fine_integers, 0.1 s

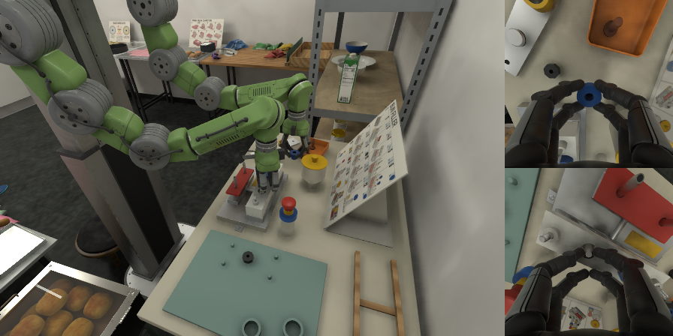R 495 23 96, 0 0 -100, -50 87 0, 11, tips 18 -13 147, 18 13 147, -18 7 144, -18 -7 144. L 528 257 78, 1 0 -100, 100 0 1, 13, tips 19 15 145, 18 -14 145, -18 -13 145, -18 14 145. Camera 682 -530 633, -31 72 -62, 93 35 -5
49453,2285,9615,8101,-30325,32,1059,1832,-1318,14655,1842,1341,14681,-1842,747,14387,-1842,-740,14384,52827,25739,7767,22152,22254,100,1259,1897,1465,14511,1842,-1394,14483,-1842,-1340,14524,-1842,1397,14510

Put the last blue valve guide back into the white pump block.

49478,2098,11538,8230,-30278,41,1455,1832,-1475,14650,1842,1640,14681,-1842,1047,14387,-1842,-1040,14384,49833,23148,11578,22192,22282,2,0,1848,632,14176,1842,-87,13953,-1842,-250,14152,-1842,144,13996
